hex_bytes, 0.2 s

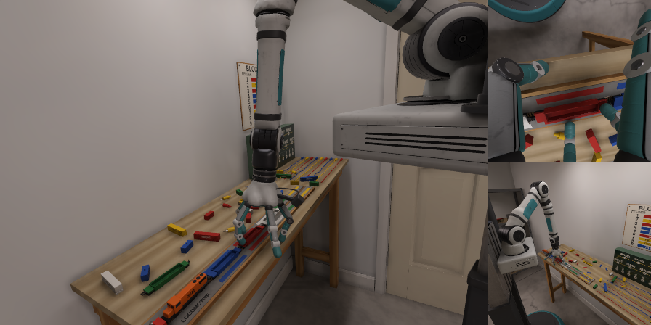R 12 345 588, -14 99 -9, -99 -14 5, 96, tips 0 -56 147, 110 -36 132, 33 45 145, -33 45 147, -113 -36 129. Base. Camera 370, -2 24 97, 100 9 0

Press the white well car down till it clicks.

8037FF7F6800800800630800800800800800800800800800800800800800800800800800800
